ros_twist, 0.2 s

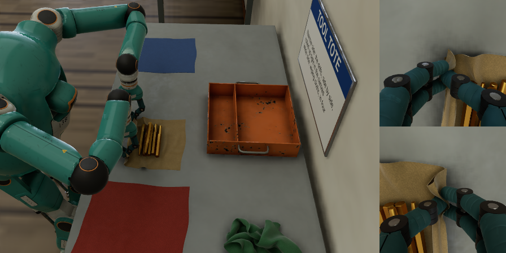R 360 -87 38, -3 -1 -100, -100 0 3, 0, tips 0 -3 146, 12 6 147, -12 6 148. L 356 95 39, -2 -1 -100, 100 0 -2, 0, tips 0 6 146, 12 -1 147, -12 -2 147. Base. Camera 617 -925 1022, -3 70 -71, 100 4 0

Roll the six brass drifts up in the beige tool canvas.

right_twist: {linear: {x: -0.001, y: 0.002, z: -0.007}, angular: {x: 0.00, y: -0.11, z: 0.00}}
right_gripper: {position: 0.000}
right_thumb: {thumb_x: 0.000, thumb_y: 0.000, thumb_z: 0.000}
right_index: {index_x: 0.000, index_y: 0.000, index_z: 0.000}
right_middle: {middle_x: 0.000, middle_y: 0.000, middle_z: 0.000}
left_twist: {linear: {x: 0.000, y: 0.004, z: -0.006}, angular: {x: 0.01, y: -0.11, z: 0.00}}
left_gripper: {position: 0.000}
left_thumb: {thumb_x: 0.000, thumb_y: 0.000, thumb_z: 0.000}
left_index: {index_x: 0.000, index_y: 0.000, index_z: 0.000}
left_middle: {middle_x: 0.000, middle_y: 0.000, middle_z: 0.000}
cmd_vel: {linear: {x: 0.000, y: 0.000}, angular: {z: 0.00}}
